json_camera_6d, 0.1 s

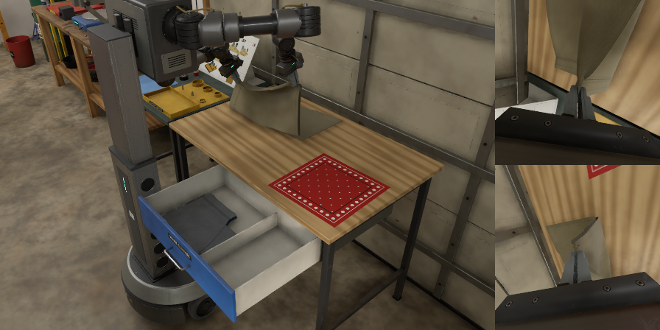R 204 -354 1896, 30 65 70, -71 64 -29, 3. L -49 -425 2241, 37 58 72, -68 70 -22, 5. Base. Camera 1226, -3 -83 -56
{"right": {"position": [0.204, -0.354, 1.896], "rotation": [0.637, 0.410, -0.653, -0.710, 0.641, -0.291], "gripper": 0.003}, "left": {"position": [-0.049, -0.425, 2.241], "rotation": [0.639, 0.408, -0.653, -0.677, 0.701, -0.224], "gripper": 0.005}, "base": [0.000, 0.000, 0.000]}

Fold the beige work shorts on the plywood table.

{"right": {"position": [0.204, -0.354, 1.896], "rotation": [0.637, 0.409, -0.653, -0.710, 0.641, -0.291], "gripper": 0.000}, "left": {"position": [-0.049, -0.426, 2.241], "rotation": [0.639, 0.408, -0.652, -0.676, 0.702, -0.223], "gripper": 0.004}, "base": [0.000, 0.000, 0.000]}
